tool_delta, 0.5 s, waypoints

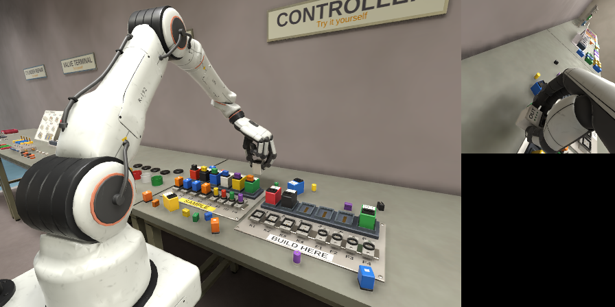R 103 296 873, 0 100 1, 92 0 -39, 29, tips 22 40 176, 34 90 178, 9 90 178, -14 57 89, -30 56 80. Base. Camera 1150, -1 28 96, 100 4 0

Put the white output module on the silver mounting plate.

R434598479500500509486t503529491i498484495m499484494r500501493l500502494 B500500500
